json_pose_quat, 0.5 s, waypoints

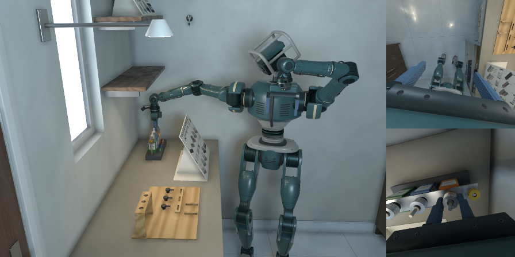R -32 -784 942, 0 0 -100, -95 -31 0, 33. L 411 68 1261, 0 0 -100, 0 -100 0, 110. Base. Camera 1857 160 1683, -89 -32 -34, -33 94 -1
{"right": {"position": [-0.032, -0.784, 0.942], "rotation": [0.002, 0.810, -0.587, 0.000], "gripper": 0.033}, "left": {"position": [0.411, 0.068, 1.261], "rotation": [0.000, 1.000, 0.001, 0.001], "gripper": 0.110}, "base": [0.000, 0.000, 0.000]}

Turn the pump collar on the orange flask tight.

{"right": {"rotation": [0.003, 0.404, -0.915, -0.001], "gripper": 0.028}}
